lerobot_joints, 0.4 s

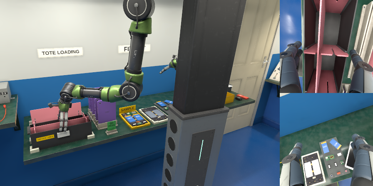R joints 15 -6 117 48 -79 73, 556 -242 1118, 65 -4 -76, -13 -99 -5, 126, tips 0 -75 146, 12 74 147, -12 74 147. L joints 57 -1 90 27 -55 115, 347 589 930, -4 23 -97, 99 11 -1, 126, tips 0 73 145, 12 -72 146, -12 -72 146. Torso joints 831. Base. Camera -760 558 1542, 86 -36 -37, -37 -93 3
{"right_j1.pos": 14.5, "right_j2.pos": -6.2, "right_j3.pos": 117.3, "right_j4.pos": 48.1, "right_j5.pos": -79.3, "right_j6.pos": 73.2, "right_grip.pos": 100, "right_thumb_x.pos": 0.0, "right_thumb_y.pos": -74.9, "right_thumb_z.pos": 145.6, "right_index_x.pos": 11.5, "right_index_y.pos": 73.6, "right_index_z.pos": 146.7, "right_middle_x.pos": -11.5, "right_middle_y.pos": 73.6, "right_middle_z.pos": 146.7, "left_j1.pos": 56.6, "left_j2.pos": -1.5, "left_j3.pos": 89.6, "left_j4.pos": 27.0, "left_j5.pos": -55.4, "left_j6.pos": 115.5, "left_grip.pos": 100, "left_thumb_x.pos": 0.0, "left_thumb_y.pos": 72.7, "left_thumb_z.pos": 145.3, "left_index_x.pos": 11.5, "left_index_y.pos": -71.6, "left_index_z.pos": 146.4, "left_middle_x.pos": -11.5, "left_middle_y.pos": -71.8, "left_middle_z.pos": 146.4, "t1.pos": 830.8, "forward.pos": 0.0, "left.pos": 0.0, "turn_left.pos": 0.0}

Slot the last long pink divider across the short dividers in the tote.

{"right_j1.pos": 14.5, "right_j2.pos": -6.1, "right_j3.pos": 117.3, "right_j4.pos": 48.1, "right_j5.pos": -79.3, "right_j6.pos": 73.2, "right_grip.pos": 100, "right_thumb_x.pos": 0.0, "right_thumb_y.pos": -74.8, "right_thumb_z.pos": 145.6, "right_index_x.pos": 11.5, "right_index_y.pos": 73.6, "right_index_z.pos": 146.8, "right_middle_x.pos": -11.5, "right_middle_y.pos": 73.6, "right_middle_z.pos": 146.8, "left_j1.pos": 56.6, "left_j2.pos": -2.0, "left_j3.pos": 98.3, "left_j4.pos": 24.9, "left_j5.pos": -62.8, "left_j6.pos": 119.7, "left_grip.pos": 100, "left_thumb_x.pos": 0.0, "left_thumb_y.pos": 73.0, "left_thumb_z.pos": 145.3, "left_index_x.pos": 11.5, "left_index_y.pos": -71.8, "left_index_z.pos": 146.5, "left_middle_x.pos": -11.5, "left_middle_y.pos": -71.7, "left_middle_z.pos": 146.5, "t1.pos": 830.8, "forward.pos": -0.1, "left.pos": -0.1, "turn_left.pos": 0.0}
